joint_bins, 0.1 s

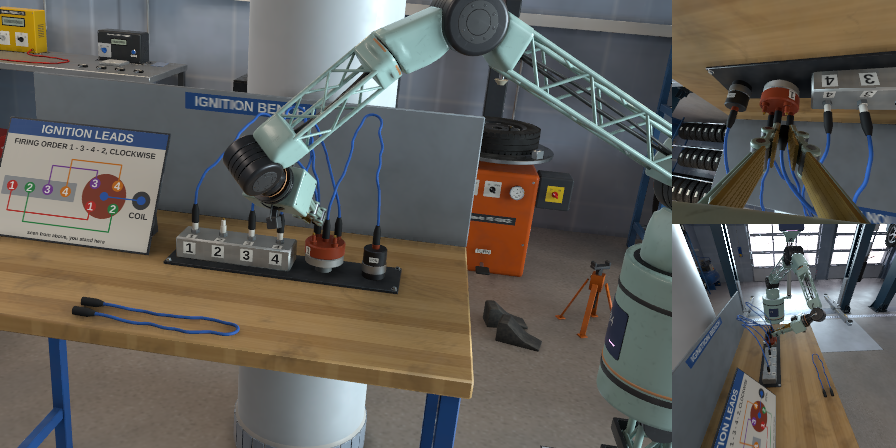R joints -20 58 75 -44 90 -37, 853 44 157, -21 -82 -54, 97 -26 1, 17. Torso joints 162. Base. Camera 604 1558 692, 12 -93 -34, -99 -15 7

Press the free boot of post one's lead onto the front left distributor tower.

128 130 127 128 128 128 0 128 128 128 128
